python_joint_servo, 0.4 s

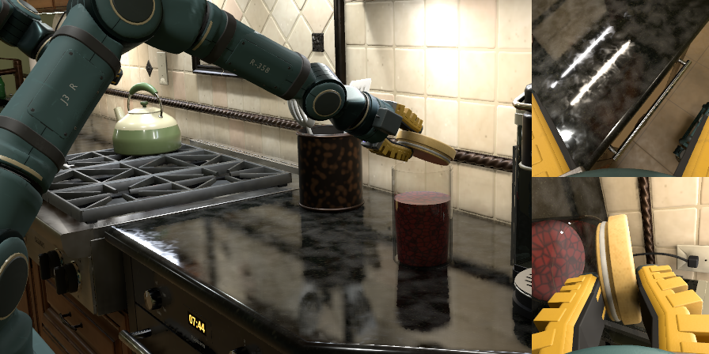R joints -44 52 -48 83 45 0 64, 780 -63 216, 88 -1 -48, 48 -1 88, 22. L joints 34 -13 1 117 38 62 65, 411 330 305, 54 -54 -64, -81 -54 -22, 87. Torso joints 103. Camera -63 -1004 439, 51 83 -22, 85 -53 -5
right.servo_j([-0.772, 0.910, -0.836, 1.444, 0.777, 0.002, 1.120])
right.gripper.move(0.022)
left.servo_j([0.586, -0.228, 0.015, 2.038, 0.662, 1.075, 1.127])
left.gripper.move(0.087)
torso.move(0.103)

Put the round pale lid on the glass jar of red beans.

right.servo_j([-0.746, 0.922, -0.803, 1.432, 0.775, -0.027, 1.117])
right.gripper.move(0.050)
